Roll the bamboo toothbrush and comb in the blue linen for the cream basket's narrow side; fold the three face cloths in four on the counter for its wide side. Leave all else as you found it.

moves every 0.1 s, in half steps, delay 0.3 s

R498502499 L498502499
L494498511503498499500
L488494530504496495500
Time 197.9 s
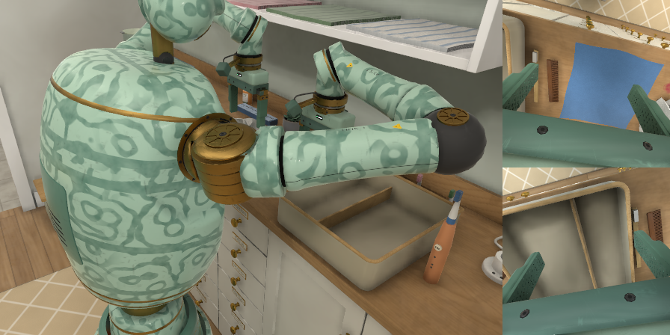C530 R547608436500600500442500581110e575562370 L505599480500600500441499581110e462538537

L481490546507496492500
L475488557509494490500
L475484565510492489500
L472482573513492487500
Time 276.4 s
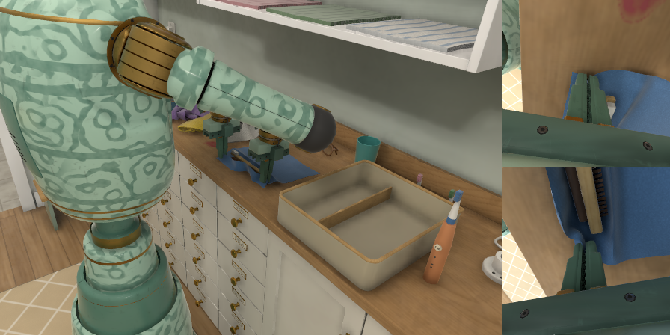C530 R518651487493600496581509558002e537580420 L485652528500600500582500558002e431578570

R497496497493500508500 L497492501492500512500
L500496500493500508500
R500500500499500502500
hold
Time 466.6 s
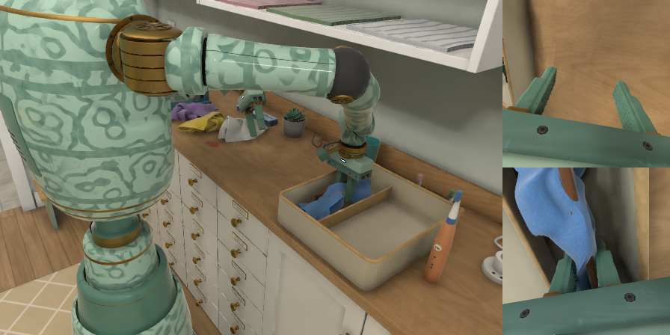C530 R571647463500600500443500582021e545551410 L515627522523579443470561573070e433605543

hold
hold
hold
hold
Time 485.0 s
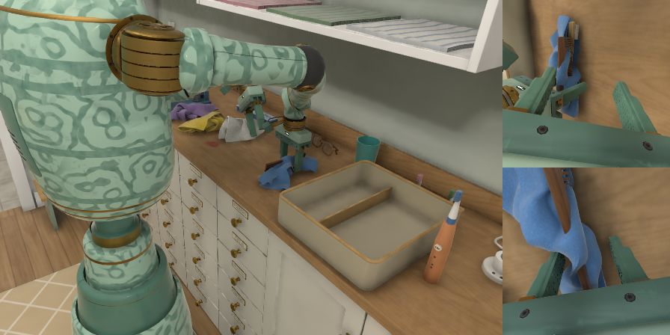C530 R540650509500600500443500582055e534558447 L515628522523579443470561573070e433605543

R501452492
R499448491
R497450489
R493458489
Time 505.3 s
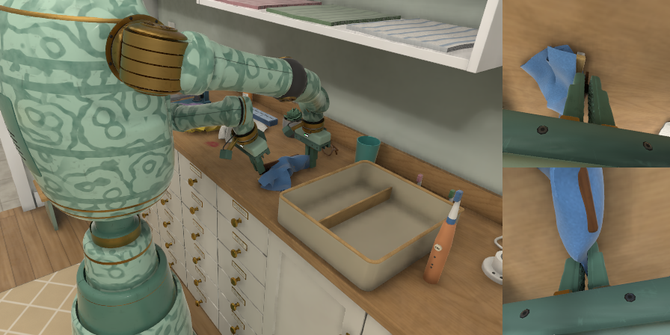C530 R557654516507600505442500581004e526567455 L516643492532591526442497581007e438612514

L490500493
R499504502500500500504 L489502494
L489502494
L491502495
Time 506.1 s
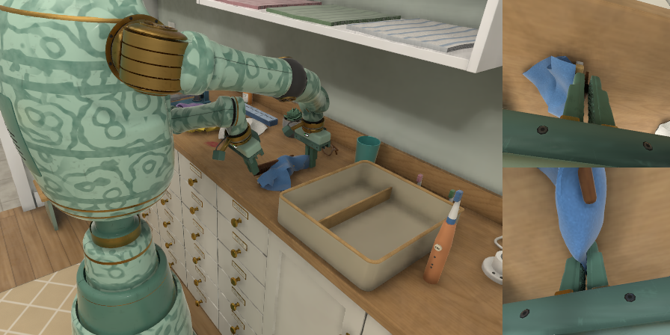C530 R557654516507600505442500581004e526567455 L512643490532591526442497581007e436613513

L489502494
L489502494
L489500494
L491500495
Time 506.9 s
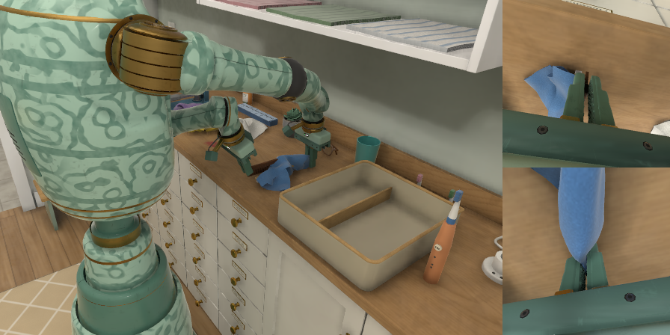C530 R557654516507600505442500581004e526567455 L507642487532591526442497581007e432616510

L491502495
L489502494e497502497
L489500496
R502504501 L490500497
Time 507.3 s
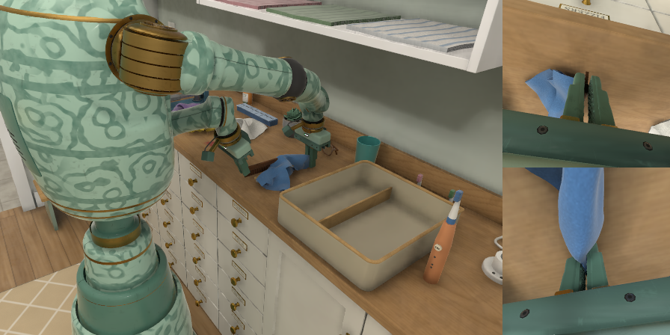C530 R557654516507600505442500581004e526567455 L505642486532591526442497581007e430617509

L489502494
L489500494e496502494
L491500495e498500499
L491500495
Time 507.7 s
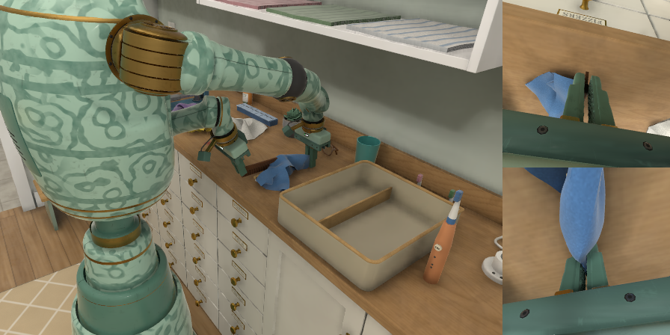C530 R557654516507600505442500581004e526567455 L503642485532591526442497581007e429617509

L489500494
L489500494
L491500495e498502499
L494502498
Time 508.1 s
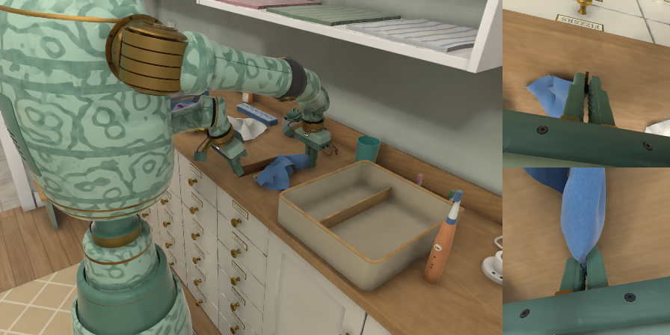C530 R557654516507600505442500581004e526567455 L500641484532591526442497581007e427618509

hold
hold
hold
hold
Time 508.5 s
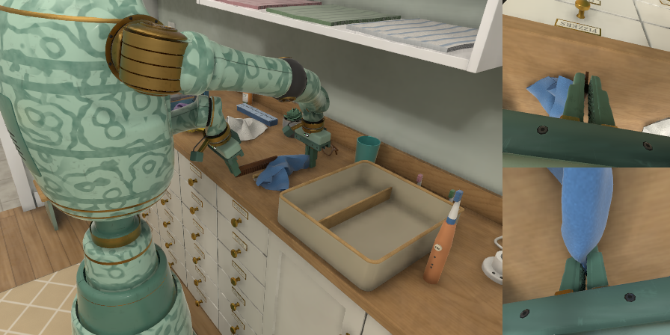C530 R557654516507600505442500581004e526567455 L499641484532591526442497581007e427618509

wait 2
L496494505500506500500
L492486512500510500500
L489484515500512500500
L490484518500514500500
L489482520500516500500
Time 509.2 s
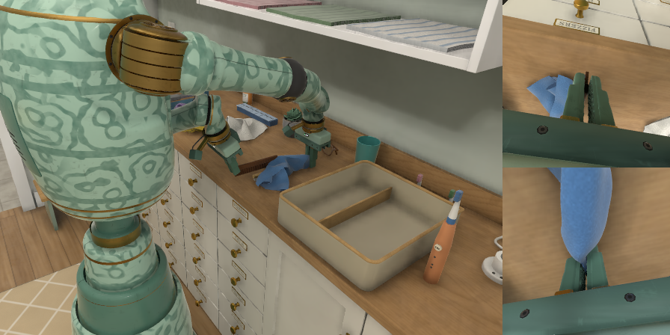C530 R557654516507600505442500581004e526567455 L498639484532591525444497583007e427618510

L486482523500518500500
L483486526501522498500e486500536
L481492532501524498500e486498550
L483496534500526500500e484494556
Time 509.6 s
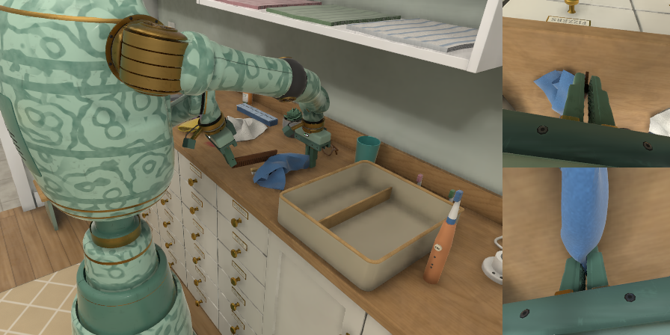C530 R557654516507600505442500581004e526567455 L495635489535591520456497590007e423619514

L482498536500528500500e480490561
L479498538498528499500e477486564
L479498539497528501500e475484565
L481500538497526501500e473482563
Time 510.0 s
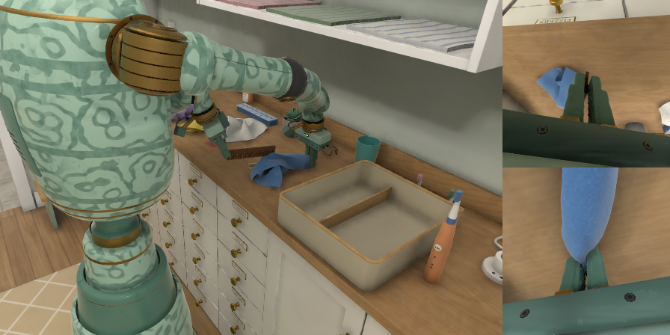C530 R557654516507600505442500581004e526567455 L491633496539591513475497597007e419618528

L481500538498526499500
L483500534498524499500
L483500532498522499500
L486502529500518500500
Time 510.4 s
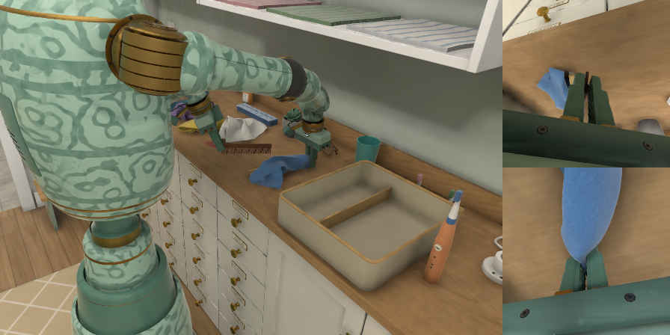C530 R557654516507600505442500581004e526567455 L487632504541591504493499600007e414615539

L487502527500516500500
L490502524498514499500
L491504520498514499500
L494504513
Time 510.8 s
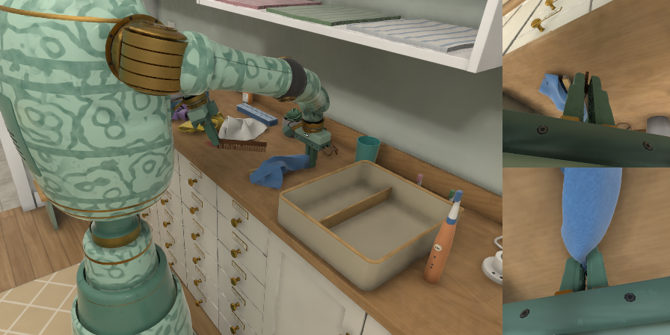C530 R557654516507600505442500581004e526567455 L483631510541591497509499600007e407611549

hold
hold
hold
hold
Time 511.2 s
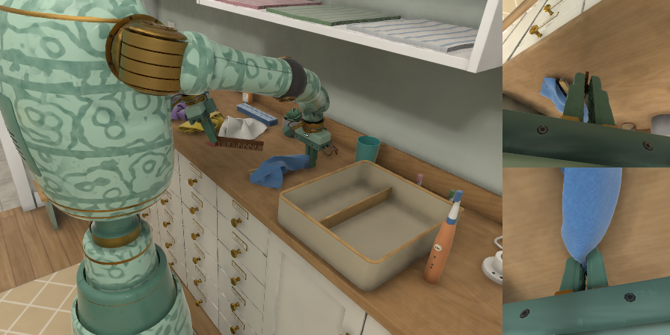C530 R557654516507600505442500581004e526567455 L482631514541591493517500599007e402608554

L495504509503504499500
L491504520503508497500
L489504526503510497500
L488504525504512495500
L487506527506512496500
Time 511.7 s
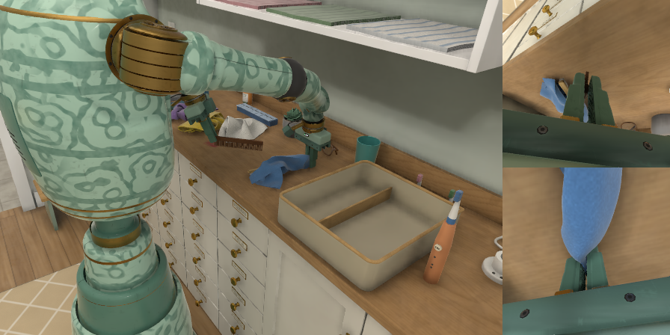C530 R557654516507600505442500581004e526567455 L481631515541591493519499598007e402608554

L486506529506514496500
L485506533506514496500
L485508535506516494500
L482510536506516494500
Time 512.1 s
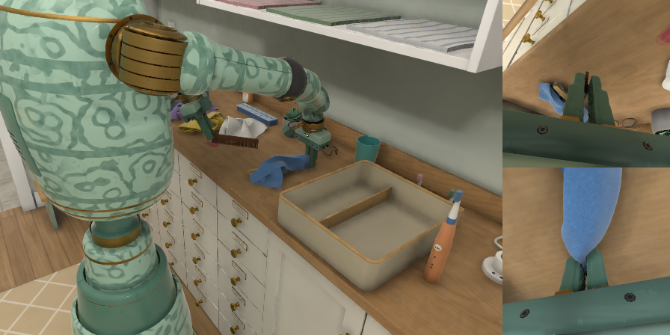C530 R557654516507600505442500581004e526567455 L478632522543590492529495596007e393604559

L481510538508518494500
L481510538508520494500
L481512540509520492500
L476512541509520492500
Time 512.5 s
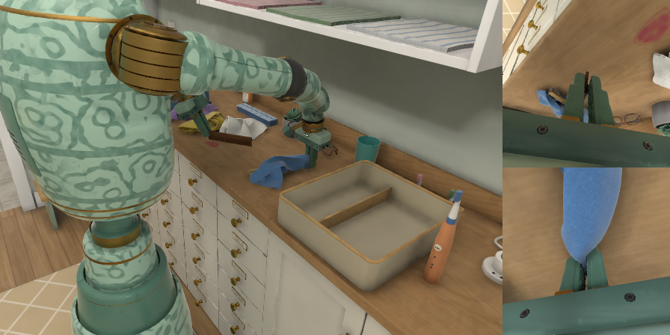C530 R557654516507600505442500581004e526567455 L474633530546588491541488591007e384598564

L477512539509522492500
L478514537509522492500
L478514535509522490500
L479514533514518490500
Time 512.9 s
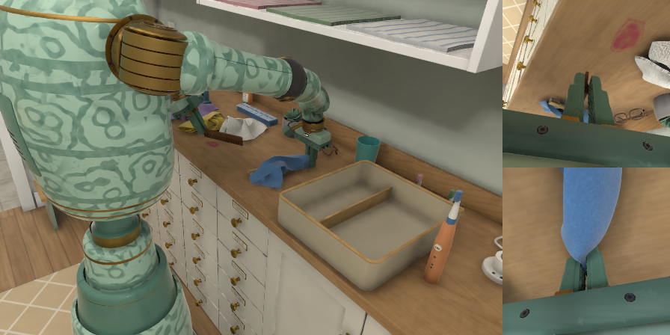C530 R557654516507600505442500581004e526567455 L470635538549586489554480582007e375590567

L479516533518516489500
L482516530519514487500
L483516528517512487500
L484516524514512488500
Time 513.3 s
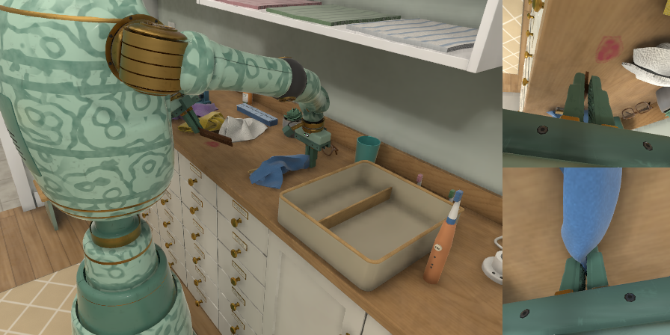C530 R557654516507600505442500581004e526567455 L466638545553584489562470572007e368584569

L486516523514512488500
L488514519514510490500
L488514517513508492500
L491512516511508491500
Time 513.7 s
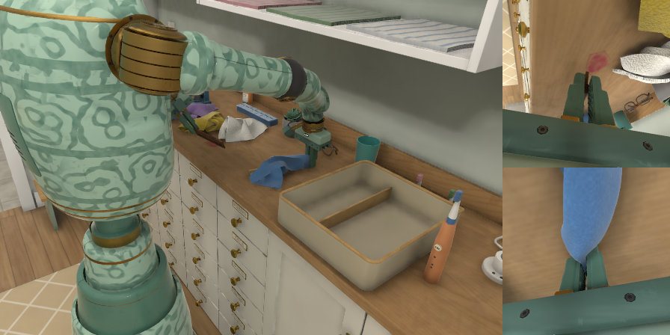C530 R557654516507600505442500581004e526567455 L462641551560580494566456561007e362578569

L491512514509508490500
L490512511509506492500
L493510510508506494500
L496508505
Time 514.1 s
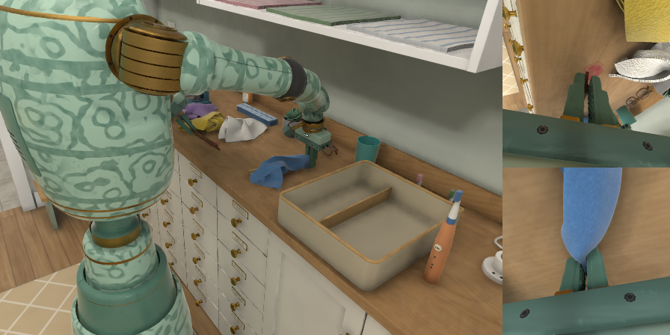C530 R557654516507600505442500581004e526567455 L460644555566575496566445551007e359575569

L499504502503500499500
hold
hold
hold
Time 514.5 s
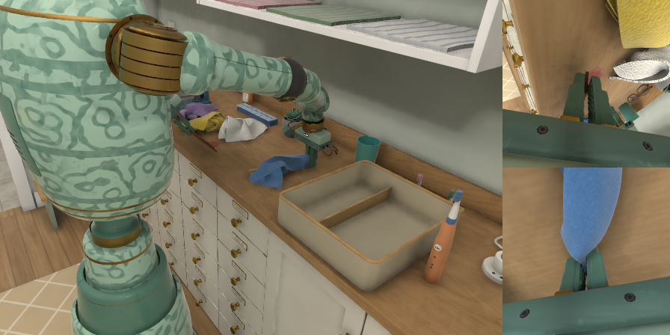C530 R557654516507600505442500581004e526567455 L459645556568574498566441547007e358574568

L501506498
L501510498
L498512499
L498514499
L500514500
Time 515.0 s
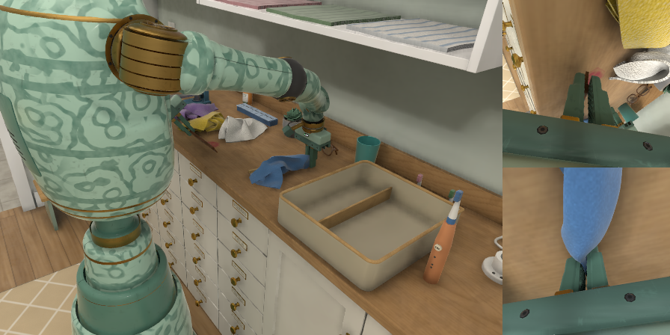C530 R557654516507600505442500581004e526567455 L459645556568573498565441547007e358575568

L500514500
L500512500
L500512500
L500510500
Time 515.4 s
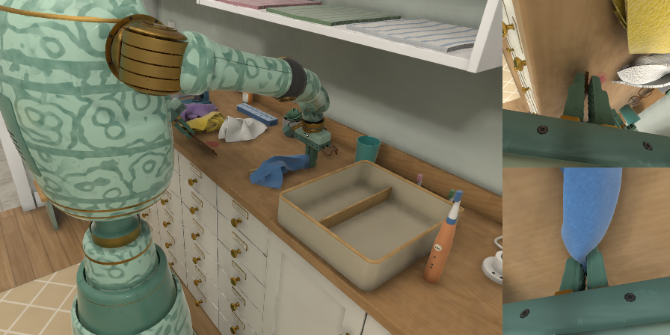C530 R557654516507600505442500581004e526567455 L459648556568574498565441547007e358576567

hold
L500502500
hold
R500502500
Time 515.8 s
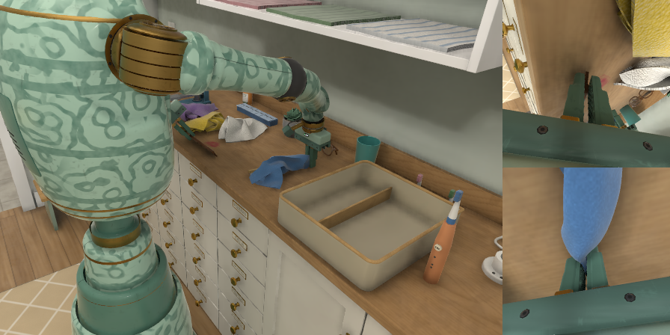C530 R557654516507600505442500581004e526567455 L459649556568573498565441548007e358577567

hold
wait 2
L499502502500500500507
hold
hold
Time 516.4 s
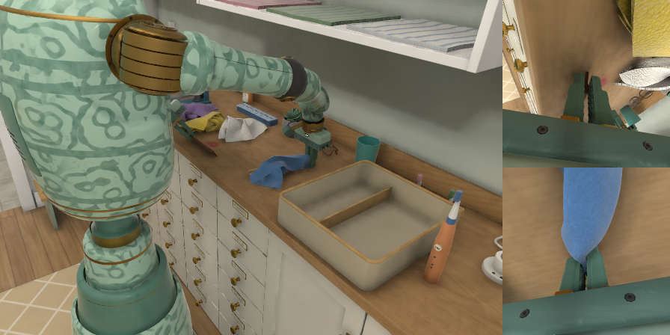C530 R557654516507600505442500581004e526567455 L459649556568573498565441548007e358577567

hold
L501500498502500501504
hold
L498500499
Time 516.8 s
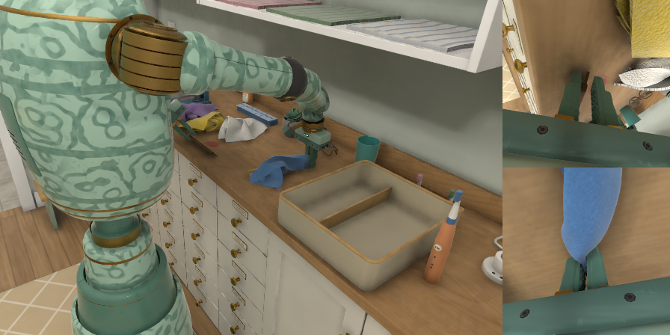C530 R557654516507600505442500581004e526567455 L459649556568573498565441548014e358577567

L496496501
L491490501
L487488500
L484486499500502500503
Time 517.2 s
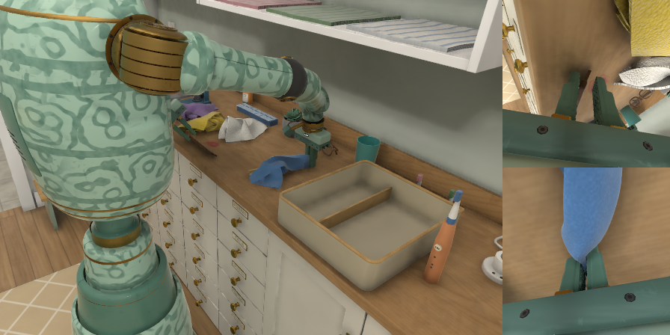C530 R557654516507600505442500581004e526567455 L458648556568574498565441547018e357577567

L481480500
L485480499497498501500
L493486496494494504500
L502490492492490506500
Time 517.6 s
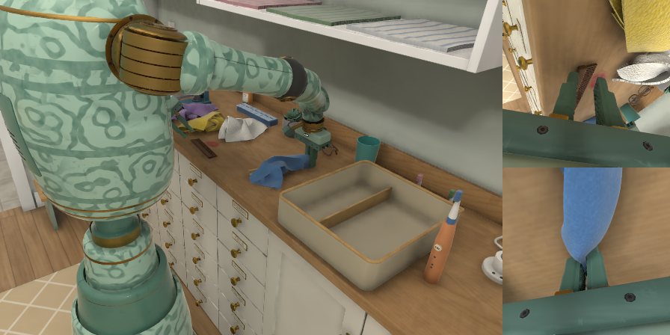C530 R557654516507600505442500581004e526567455 L455644556568573498566441547021e355570569

L507490490492488506500
L508490488492488506503
L509490486491486508500
L509490484489486507500
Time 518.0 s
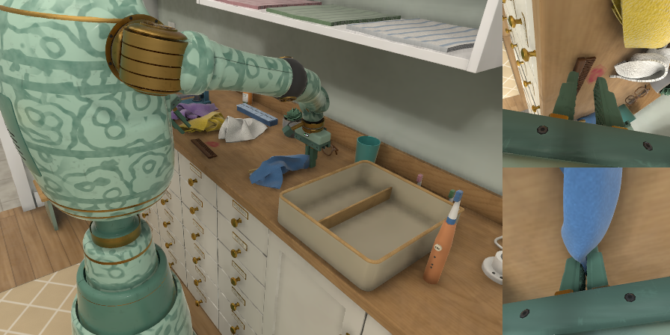C530 R557654516507600505442500581004e526567455 L455641555565576498564446554021e356569569

L512490483489486509500
L513490479489484509504
L516490476486482510500
L519492475486480510500
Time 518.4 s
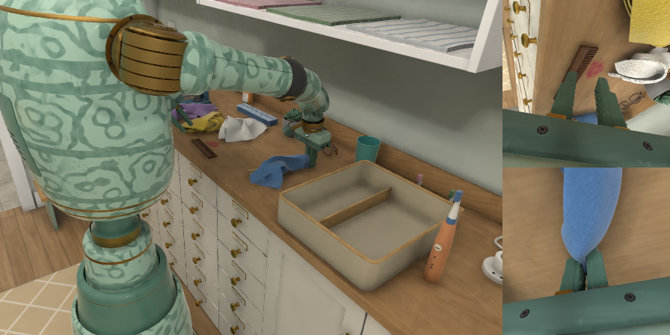C530 R557654516507600505442500581004e526567455 L456639552561579499561453563024e357571569

L520494471486480512500
L524496466486478512504
L531498462486474510500
L538498460486472510500
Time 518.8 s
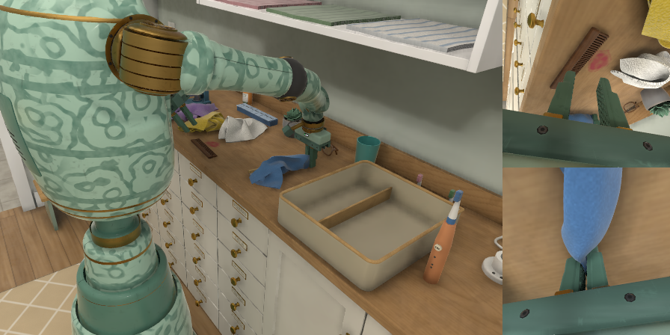C530 R557654516507600505442500581004e526567455 L461636546554584499554466577028e362582567

L544498455487472513500
L550498451487470513500
L555500448487470513500
L557500447487470513503
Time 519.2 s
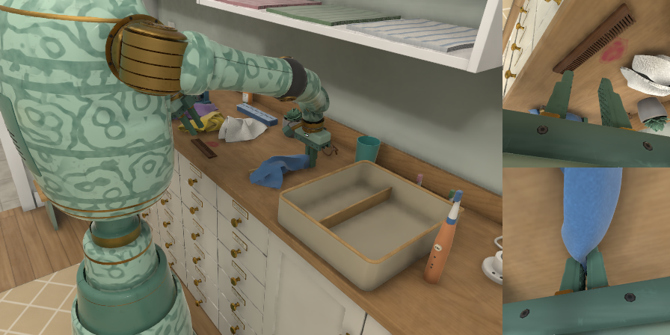C530 R557654516507600505442500581004e526567455 L469635537547588501539479590032e376597562

L559500448487472513500
L559500448487472513500
L556500449488472511500e597520454
L551502451489472509500
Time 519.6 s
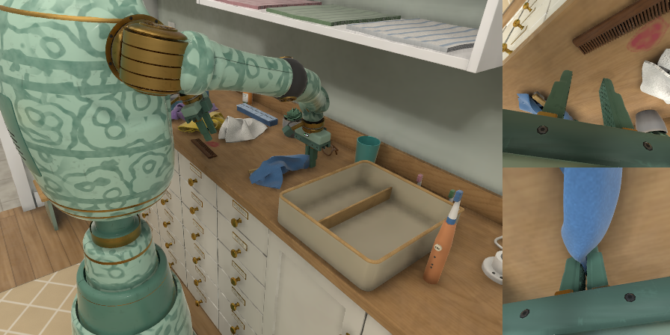C530 R557654516507600505442500581004e526567455 L479635528539592502521489597035e393606556

L548502455492472506500
L545504458497474503500
L541508463499476502500
L539510464500478500500
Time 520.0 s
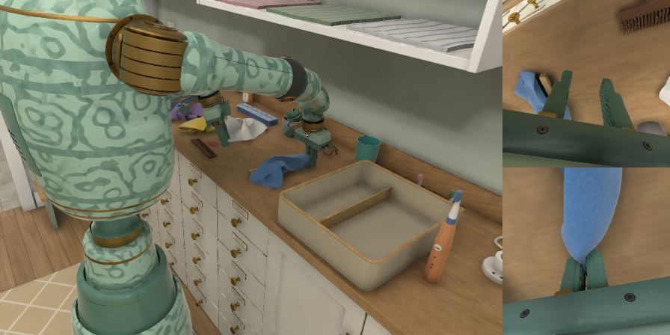C530 R557654516507600505442500581004e526567455 L493634516531595502498499600035e416612544

L536512467498480499500
L535512469500482500500
L532512473501482498500
L529512474501484498500
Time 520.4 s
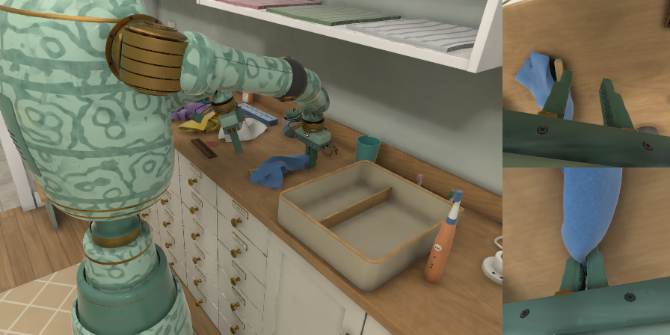C530 R557654516507600505442500581004e526567455 L501636509530595506483499598035e425612537

L527512475500484500500
L526512477500486500500
L524512478501486498500
L518510483501488498500
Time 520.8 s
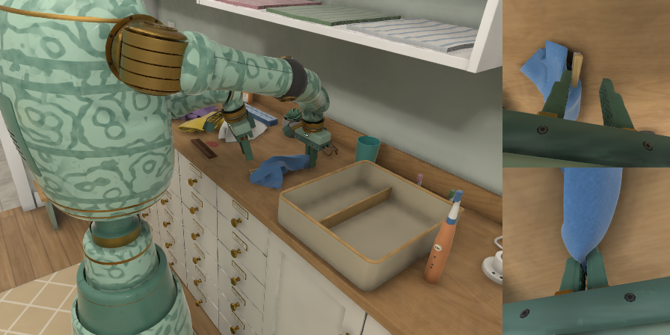C530 R557654516507600505442500581004e526567455 L509638502528595510468499595035e433612528

L509506490
hold
hold
hold
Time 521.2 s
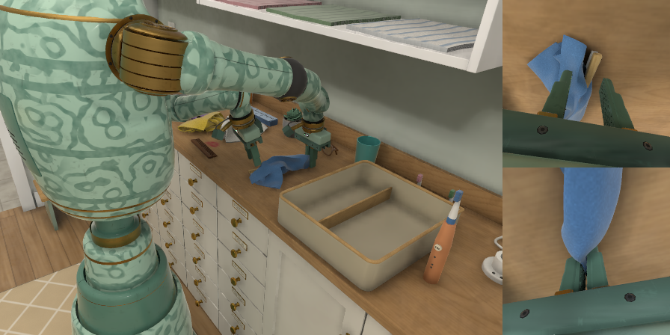C530 R557654516507600505442500581004e526567455 L513640499528595513461499592035e436611524

L496506499
L494508500500498500496
L491510501
L491510501
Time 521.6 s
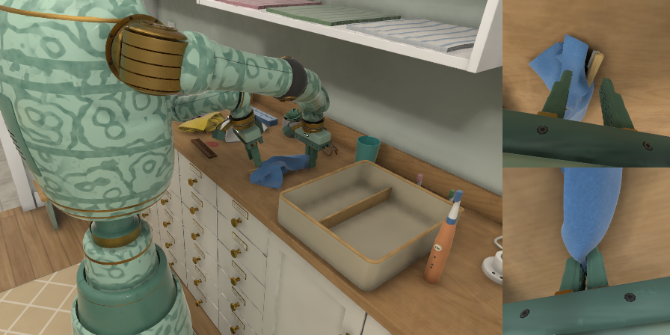C530 R557654516507600505442500581004e526567455 L513640499528595513461499592035e437611524

L491510501500498500495
L493510502
L493510502
L493512502500498500495
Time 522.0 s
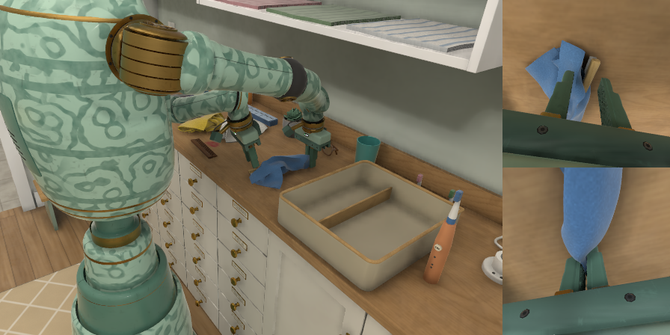C530 R557654516507600505442500581004e526567455 L511642499528595513460499591026e435612524

L494512500
L494512500
L496514501
L498514499500498500500
